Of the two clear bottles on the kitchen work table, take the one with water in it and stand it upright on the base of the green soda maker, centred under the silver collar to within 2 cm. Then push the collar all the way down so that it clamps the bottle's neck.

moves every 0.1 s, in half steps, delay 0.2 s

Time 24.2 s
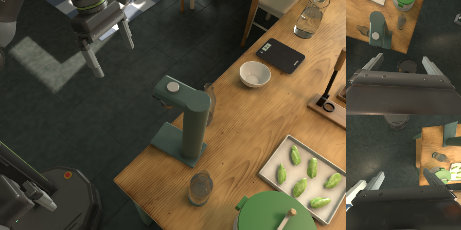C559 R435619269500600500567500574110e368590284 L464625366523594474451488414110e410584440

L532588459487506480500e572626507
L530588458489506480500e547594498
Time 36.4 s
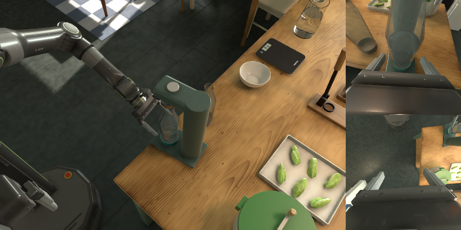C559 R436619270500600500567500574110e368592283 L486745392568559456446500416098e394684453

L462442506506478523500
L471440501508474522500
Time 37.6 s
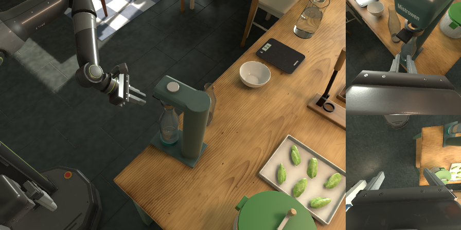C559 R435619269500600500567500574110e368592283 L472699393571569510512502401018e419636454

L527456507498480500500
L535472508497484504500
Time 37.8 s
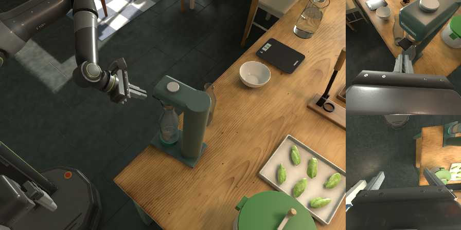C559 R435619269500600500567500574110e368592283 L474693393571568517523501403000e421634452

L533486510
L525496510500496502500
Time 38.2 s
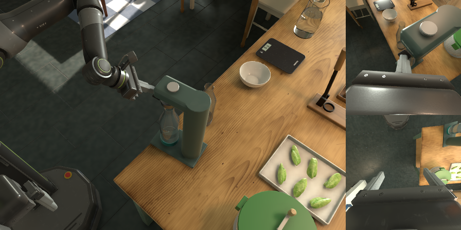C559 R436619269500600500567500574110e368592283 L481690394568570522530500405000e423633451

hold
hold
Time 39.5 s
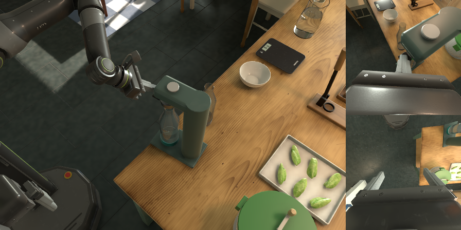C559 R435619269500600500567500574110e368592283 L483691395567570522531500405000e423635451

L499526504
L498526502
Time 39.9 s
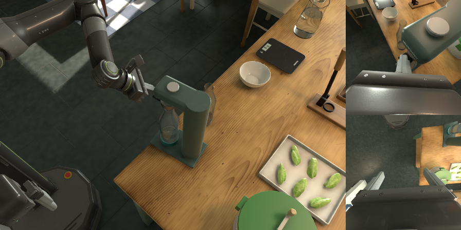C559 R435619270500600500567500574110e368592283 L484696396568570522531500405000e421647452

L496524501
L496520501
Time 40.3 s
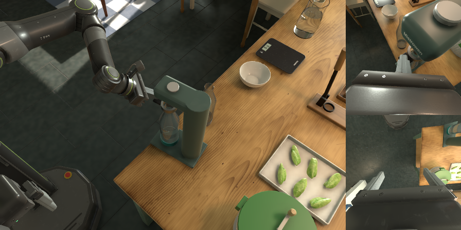C559 R435619270500600500567500574110e368592283 L484702396568570522531500405000e418660451

L496512501
L496508501
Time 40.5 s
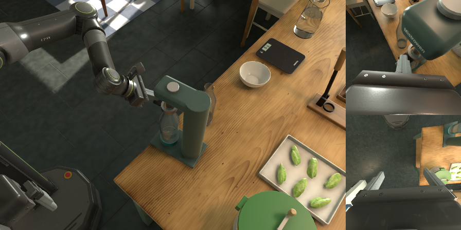C559 R435619270500600500567500574110e368592283 L484704396568570522531500405000e417663451

L498508502
L497508504
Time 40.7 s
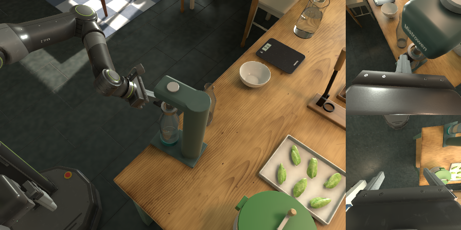C559 R435619270500600500567500574110e368592283 L484705396568570522531500405000e417663450

hold
hold
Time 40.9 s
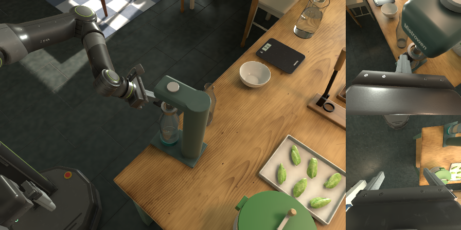C559 R435619269500600500567500574110e368592283 L484705396568570522531500405000e416664450

L486492500
L470478495499500504540
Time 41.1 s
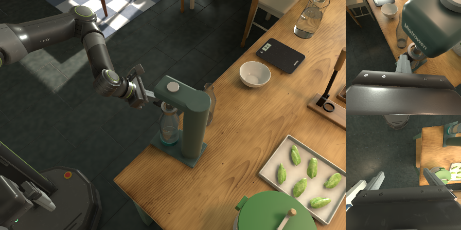C559 R435619269500600500567500574110e368592283 L484705396568569522531500405000e416664450

L452470485500500502540
L433470478500500500540
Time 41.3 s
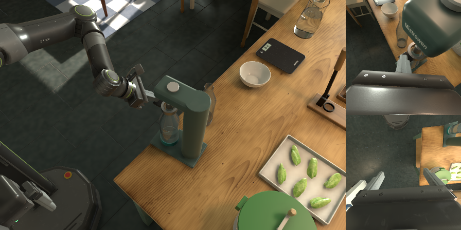C559 R435619270500600500567500574110e368592283 L483705396568570522531500405000e417663451

L427480477500500500540
L434492480500500500540
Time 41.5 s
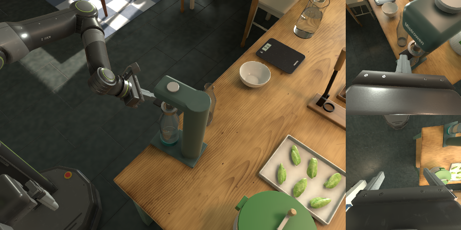C559 R436619270500600500567500574110e368592283 L479702394567571522531500405000e417659451

L448502485499498504540
L462508487499498508540
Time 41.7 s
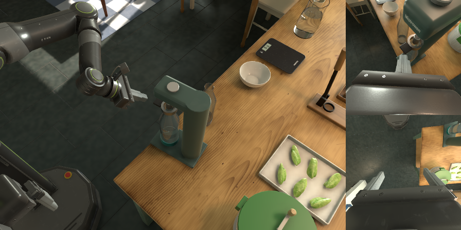C559 R435619270500600500567500574110e368592283 L471700392567571522531500405006e417662451

L479506492499498504540
L492502499500498502540
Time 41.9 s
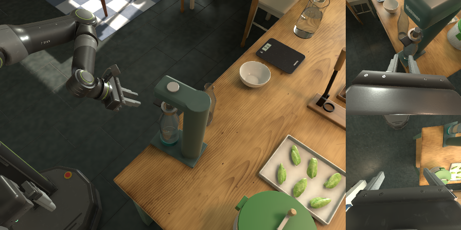C559 R435619269500600500567500574110e368592283 L464700390566572522531500405042e415671448

L496498499500500500540
L496496499500500500532
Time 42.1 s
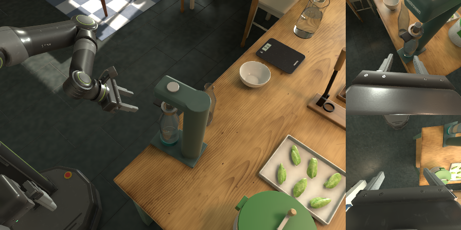C559 R435619270500600500567500574110e368592283 L463701389565573522532501405063e414672448

L496498501500500500500
hold
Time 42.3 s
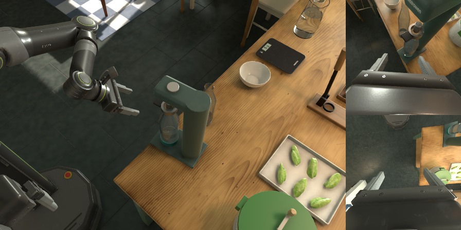C559 R436619270500600500567500574110e368592283 L463701389565573522532501405099e415673447

hold
hold
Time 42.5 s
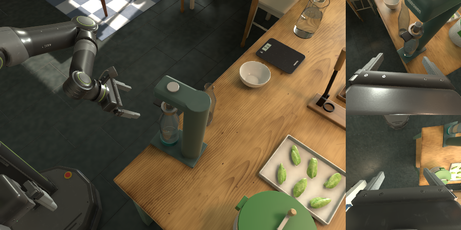C559 R435619270500600500567500574110e368592283 L463701389564573522532501405110e415672448

L496498499
hold
hold
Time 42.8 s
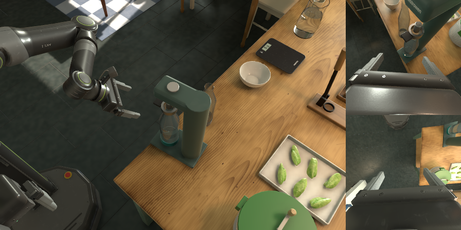C559 R435619270500600500567500574110e368592283 L463701389564573522532501405110e415672448

hold
hold
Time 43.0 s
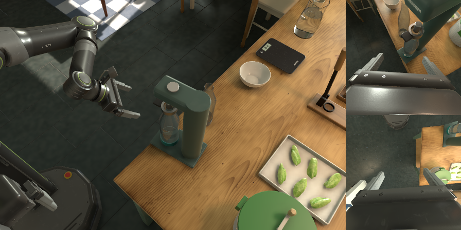C559 R435619270500600500567500574110e368592283 L463701389564573522532501405110e415673448

hold
hold
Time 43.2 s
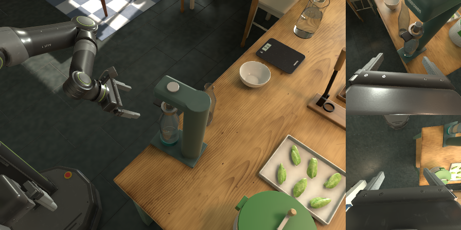C559 R435619270500600500567500574110e368592283 L463701389564573522532501405110e415673448

hold
hold
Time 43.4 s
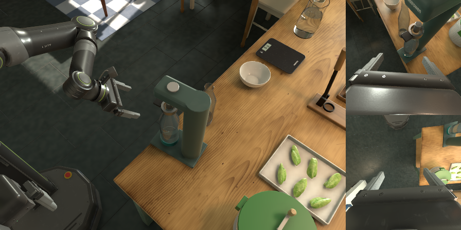C559 R435619270500600500567500574110e368592283 L463701389564573522532501405110e414673448

hold
hold
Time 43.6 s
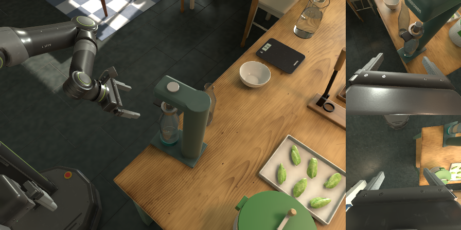C559 R435619270500600500567500574110e368592283 L463701389564573522532501405110e414673448

done
